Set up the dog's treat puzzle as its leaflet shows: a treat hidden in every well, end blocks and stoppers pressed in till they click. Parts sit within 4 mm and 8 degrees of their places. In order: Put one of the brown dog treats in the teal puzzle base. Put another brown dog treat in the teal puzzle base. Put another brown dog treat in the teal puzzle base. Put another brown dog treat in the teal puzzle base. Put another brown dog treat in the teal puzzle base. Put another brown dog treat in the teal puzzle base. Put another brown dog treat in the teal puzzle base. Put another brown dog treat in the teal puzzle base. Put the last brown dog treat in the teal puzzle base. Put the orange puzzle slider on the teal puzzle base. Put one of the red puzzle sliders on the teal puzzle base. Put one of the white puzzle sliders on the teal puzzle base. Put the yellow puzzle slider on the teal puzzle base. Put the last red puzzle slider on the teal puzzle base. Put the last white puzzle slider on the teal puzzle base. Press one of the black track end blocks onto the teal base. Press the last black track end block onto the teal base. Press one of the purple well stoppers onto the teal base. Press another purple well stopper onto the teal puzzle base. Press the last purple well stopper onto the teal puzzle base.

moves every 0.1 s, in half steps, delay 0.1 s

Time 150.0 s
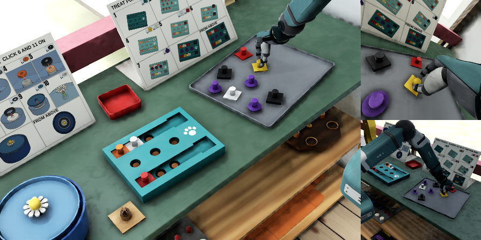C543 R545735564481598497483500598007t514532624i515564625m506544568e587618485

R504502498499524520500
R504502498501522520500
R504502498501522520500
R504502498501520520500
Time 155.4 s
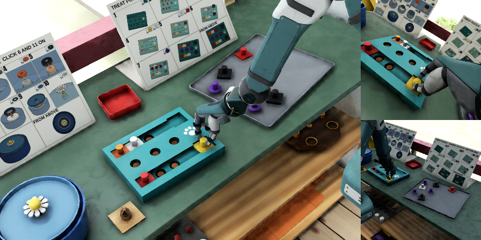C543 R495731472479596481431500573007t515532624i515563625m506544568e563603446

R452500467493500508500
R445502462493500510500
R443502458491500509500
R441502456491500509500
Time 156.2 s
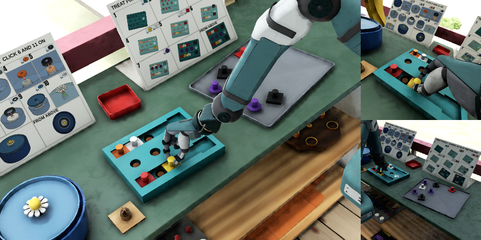C543 R471731455468590470432500573007t515531624i515563625m506544568e553610438

R473502480496500506500t501504499
R487502489
Rt501503499i500498499
Rt500501500i500499500
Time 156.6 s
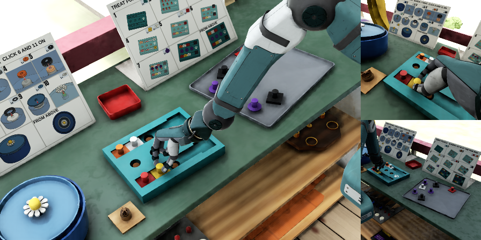C543 R466731451466588468432500573007t515532624i515563625m506544568e552612437

Rt500499500i500501500
Rt499496500i500503500
Rt500495500i500504500
Rt500496500i500504500
Rt500497500i500502500m500500502
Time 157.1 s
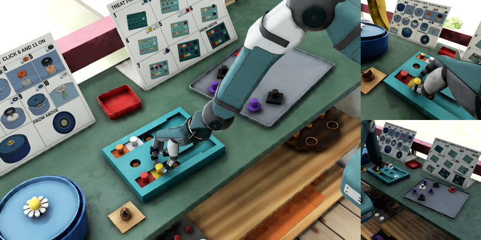C543 R466731451465588468432500573012t515528624i515566625m506544568e551612437

R500498500m500499503
Rm500499504
hold
Rm500500502
Rm500501502
hold
R502498502
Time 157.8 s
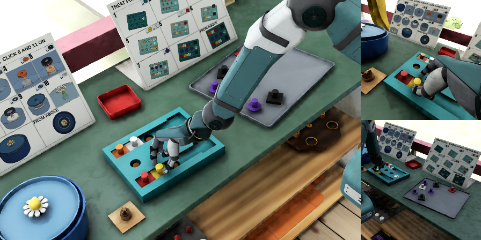C543 R466731451465588468432500573015t515525624i515569625m507543574e552612437

R511484515500502500500
R522470534500506500500
R536476559500512498500
R544488581502514498500
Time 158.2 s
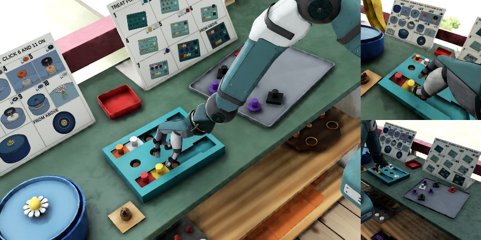C543 R469727456464588470434499575015t515525624i515569625m507544574e554609438

R546496591504512494500
R545496593507510490500t500497500i500502500
R547498596509506487500
R547498598511502485500
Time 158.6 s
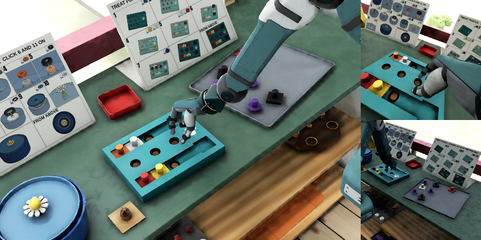C543 R479726476467591476441500581017t515524624i515570625m507544574e560606445

R545498597513498483500
R545498597513496483500
R545500597513494481500
R545500597515490481500
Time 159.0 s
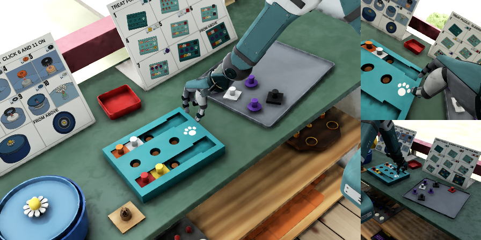C543 R489726497479597485440500580019t515523624i515571625m507544574e564606453

R545498597515488481500
R547498596515488481500
R547500596517486481500
R545500595517484483500
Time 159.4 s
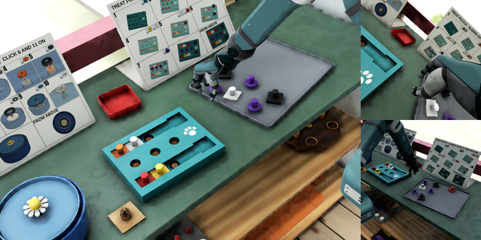C543 R501726520496600496431500573019t515523624i515571625m507544574e569609464

R545500595517486483500
R547498596517486485500
R547500594515488487500
R547500594515490487500
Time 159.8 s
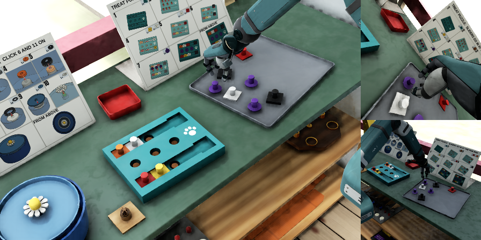C543 R511726541508599509424500565019t515523624i515571625m507544574e573613472

R547500594513494489500
R547500596513496491500
R549500596511502493500
R549500596506508496500
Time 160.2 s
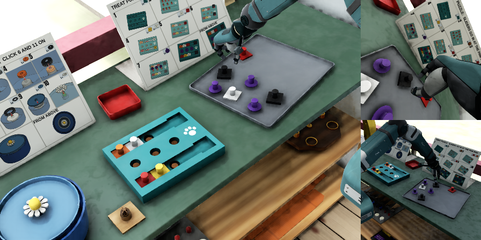C543 R521726562515597517422500563019t515523624i515571625m507544574e577619480

R548502592502512498500
R544506585502512500500
R534514563502508500500
R521520538502506500500
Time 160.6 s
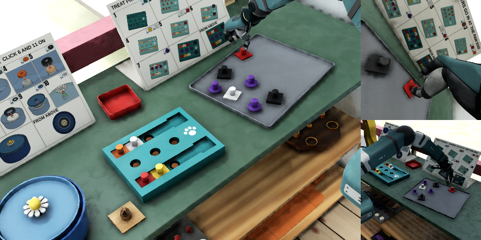C543 R530728580517597517428501569019t515523624i515571625m507544574e580629488

R511514519
hold
hold
hold
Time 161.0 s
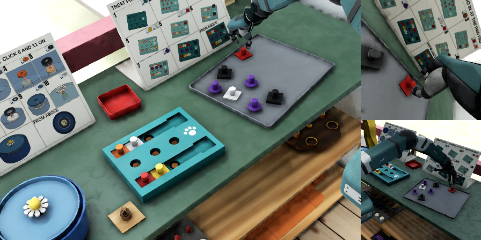C543 R531730582517597517429500570019t515523624i515571625m507544574e580631489

hold
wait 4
R504514502
R506526504
R506528504
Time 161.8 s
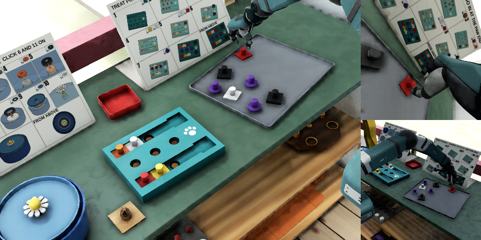C543 R531731582517597517429500570019t515523624i515571625m507544574e580632490

R504522504500502500500
hold
R502504500
hold
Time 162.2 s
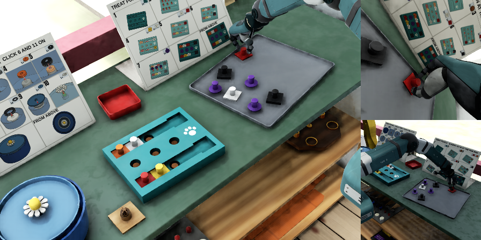C543 R532735583517597517429500570019t515523624i515571625m507544574e580635491

Rt501505500i500495500
hold
Rt500505500i500495500
Rt500504500i500495500
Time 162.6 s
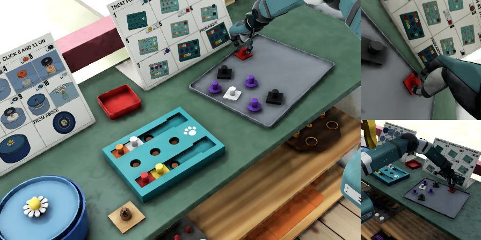C543 R532735583517597517429500571012t515527624i515566625m507544574e580635491

Rt500503500i500495500
Rt500503500i500495500
Rt500499500i500499500
Rt500503499i500496499m500500499
Rm500500497
